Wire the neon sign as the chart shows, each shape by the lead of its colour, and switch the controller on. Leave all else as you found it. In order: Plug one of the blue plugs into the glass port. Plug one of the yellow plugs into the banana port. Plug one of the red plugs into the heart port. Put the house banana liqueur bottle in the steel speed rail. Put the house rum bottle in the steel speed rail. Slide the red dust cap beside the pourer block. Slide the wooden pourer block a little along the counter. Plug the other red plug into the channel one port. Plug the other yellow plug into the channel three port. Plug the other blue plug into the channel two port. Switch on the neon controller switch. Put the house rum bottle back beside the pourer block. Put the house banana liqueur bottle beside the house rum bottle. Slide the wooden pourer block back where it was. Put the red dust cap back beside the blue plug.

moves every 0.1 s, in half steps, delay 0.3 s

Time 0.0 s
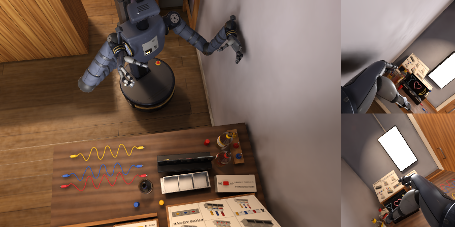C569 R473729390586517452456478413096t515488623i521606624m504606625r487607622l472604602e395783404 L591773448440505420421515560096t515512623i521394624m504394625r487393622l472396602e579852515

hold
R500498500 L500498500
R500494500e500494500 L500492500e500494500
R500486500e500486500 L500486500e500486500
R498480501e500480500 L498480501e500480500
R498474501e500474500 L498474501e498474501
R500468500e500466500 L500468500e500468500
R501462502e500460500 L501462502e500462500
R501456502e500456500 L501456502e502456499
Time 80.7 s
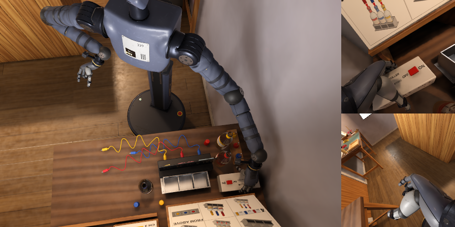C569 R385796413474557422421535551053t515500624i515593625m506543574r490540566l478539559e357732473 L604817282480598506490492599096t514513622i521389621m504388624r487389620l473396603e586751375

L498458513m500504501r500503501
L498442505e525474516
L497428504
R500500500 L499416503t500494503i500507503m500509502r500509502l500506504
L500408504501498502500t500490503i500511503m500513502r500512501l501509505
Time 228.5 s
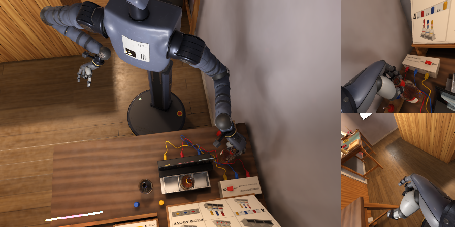C569 R385796413474557422421535551053t515500624i515593625m506543574r490540566l478539559e357732473 L589786313500599483413509549018t514472624i521439626m503439625r488446622l472444609e575764411

L501498502503500501500
hold
hold
hold
hold
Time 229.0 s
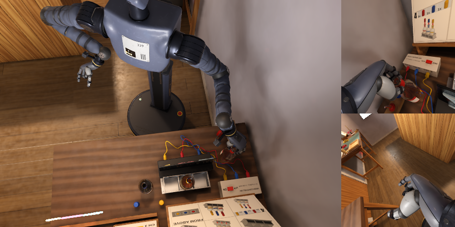C569 R385796413474557422421535551053t515500624i515593625m506543574r490540566l478539559e357732473 L590786314500599484413508549018t514472624i521439626m503439625r488446622l472444609e575763412

hold
L499498503
hold
Lt503473490i499520492m502510496
hold
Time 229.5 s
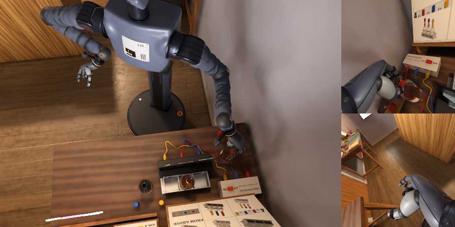C569 R385796413474557422421535551053t515500624i515593625m506543574r490540566l478539559e357732473 L590786314500599484413508549018t514472624i521439626m503439625r488446622l472444609e575763412

hold
hold
hold
Lt504473490i496520492
hold
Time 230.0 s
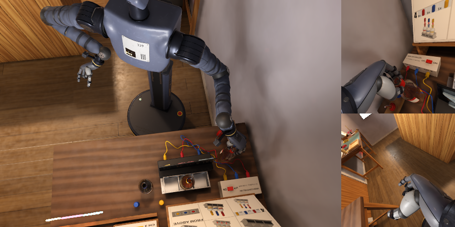C569 R385796413474557422421535551053t515500624i515593625m506543574r490540566l478539559e357732473 L590786314500599484413508549018t514472624i524440626m505439625r488446622l472444609e575763412

hold
L500500500t503485496i500511497m500505498
L500502500t500499500i501501500m501500500
L499502503500500500500t500501500i501499500m500498500r500498500l500498500
Lt499502500i501498500m500497500r500497500l500497500
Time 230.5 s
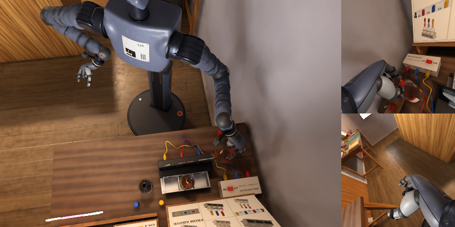C569 R385796413474557422421535551053t515500624i515593625m506543574r490540566l478539559e357732473 L590786314500599484413508549018t513472624i520439626m504439625r488446622l472444609e575763412

Lt500503500i501497500m500496500r500495500l500495500
Lt500506500i500491499m500493500r500493499l499490500
L500500500t501513500i500484499m500487500r500482500l500480500
Lt501512500i499482499m500487500r500477500l500482500
Li499489500m500489500l501487500
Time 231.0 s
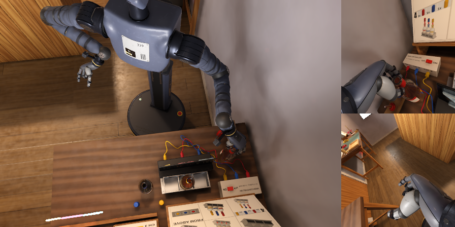C569 R385796413474557422421535551053t515500624i515593625m506543574r490540566l478539559e357732473 L590786314500599484413508549029t514477624i523433626m505433626r488441622l472438610e575763412

Li499497500l501492499
hold
hold
Ll500499500
Lt500499500
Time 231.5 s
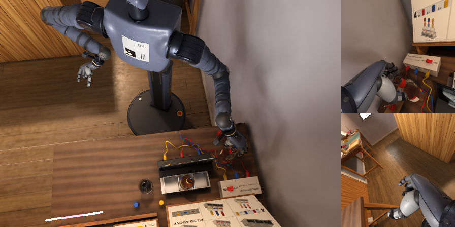C569 R385796413474556422421535551053t515500624i515593625m506543574r490540566l478539559e357732473 L589786314500599484413508549056t515489624i521417626m505418626r488418622l473417609e575763412

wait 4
L500492500
L500476500
L496450497
L489424492500504500500e526486465
L467426477500510500500e527486450
L438458459500518500500e515492441
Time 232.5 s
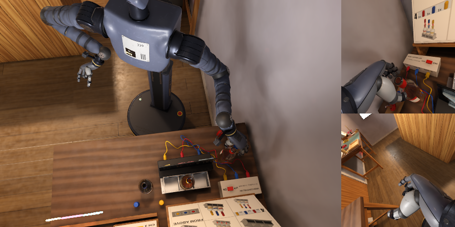C569 R385796413474556422421535551053t515500624i515593625m506543574r490540566l478539559e357732473 L589782314500599484414508549055t515488624i521418626m505418626r488418622l473416609e576763410

L417486446500524500500e504498438
L410498441500526500500e498500435
L410500441500526500500e492500433
L412498441500526500500e487500432
L412498441500526500500e483500432
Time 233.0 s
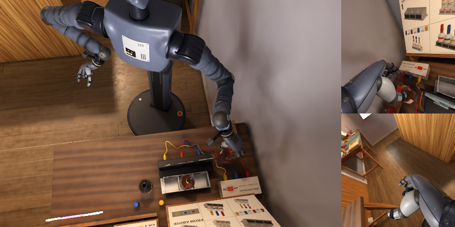C569 R385796413474556422421535551053t515500624i515593625m506543574r490540566l478539559e357732473 L575770305498599484422509561055t515488624i521418626m505418626r488418622l473416609e580761395

L410498441498526501500e478500432
L410498441499526503500
L410498441499526503500
L418504447498524501500
L433514457498520501500
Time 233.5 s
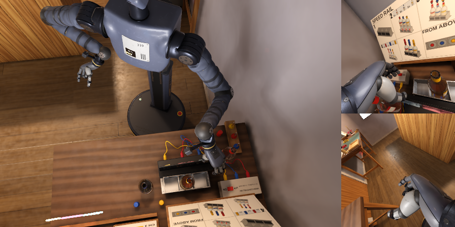C569 R385796413474556422421535551053t515500624i515593625m506543574r490540566l478539559e357732473 L551770289495599485439509578055t515488624i521418626m505418626r488418622l473416609e575761376

L457522472500514500500
L482526487
L496522497
L501510502
hold
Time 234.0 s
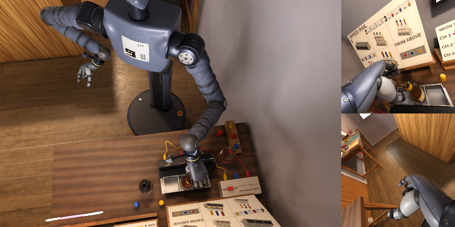C569 R385796413474557422421535551053t515500624i515593625m506543574r490540566l478539559e357732473 L533773277493599486453509588055t515488624i521418626m505418626r488418622l473416609e568762367

hold
hold
hold
hold
L502512499
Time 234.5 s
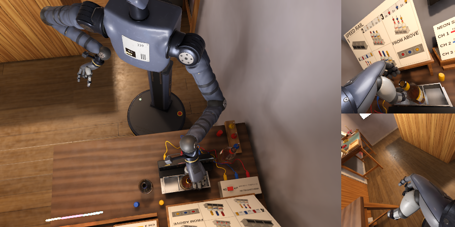C569 R385796413474556422421535551053t515500624i515593625m506543574r490540566l478539559e357732473 L533775277492599486453509588055t515488624i521418626m505418626r488418622l473416609e567762368

L501524497t500496500i500504500m499505500r500504500l500504500
L501538497501500502500t500495500i500505500r500505500l500505500
L501542497t500495500i500505500m500506500r500505500l500505500
L501536497t500496500i500505500m500506500r500505500l500505500
L500522500t500496500i500506500m500506500r500505500l500505500
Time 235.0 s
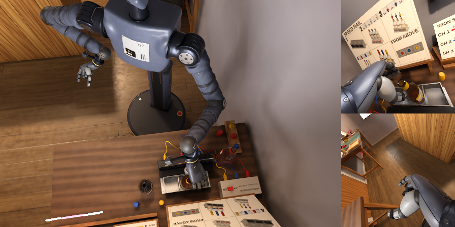C569 R385796413474556422421535551053t515500624i515593625m506543574r490540566l478539559e357732473 L533779277492599486453509588051t515486624i521420626m504421626r488420622l473418609e567763368

L500510500t500496500i500506500m500506500r500505500l500505500
Lt500496500i500506500m500506500r500505500l500505500
Lt500496500i500506500m500506500r500505500l500505500
Lt500496500i500506500m500506500r500505500l500505500
Lt500496500i500506500m500506500r500505500l500505500
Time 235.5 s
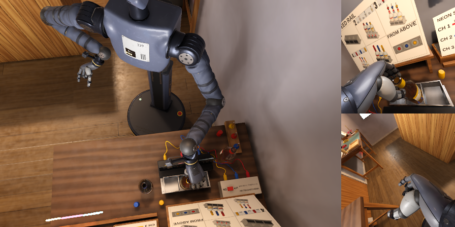C569 R385796413474556422421535551053t515500624i515593625m506543574r490540566l478539559e357732473 L533785277492599486453508588035t515480624i521429626m504430626r488428622l473426609e567764371

Lt500495500i500506500m500506500r500505500l500505500
Lt500495500i500502500m500506500r500505500l500505500
Lt500498500m500502499r500505500l500505500
Lt501489497i499508497m500503498r500508500l500508500
Lt502479493i499514495m501506496
